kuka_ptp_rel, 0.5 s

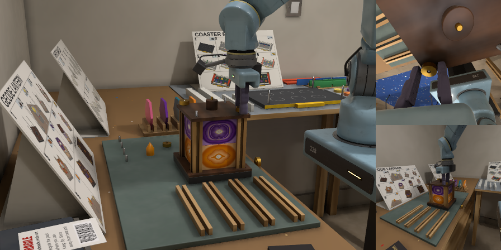R joints -59 35 -69 122 25 62 137, 454 58 180, -1 0 -100, -13 -99 0, 30. Torso joints 530. Base. Camera 806 905 406, -25 -92 -29, -97 26 0

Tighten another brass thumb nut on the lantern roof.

PTP_REL {A1 11.99, A2 -7.73, A3 19.62, A4 -2.39, A5 -11.49, A6 -7.79, A7 -45.42}
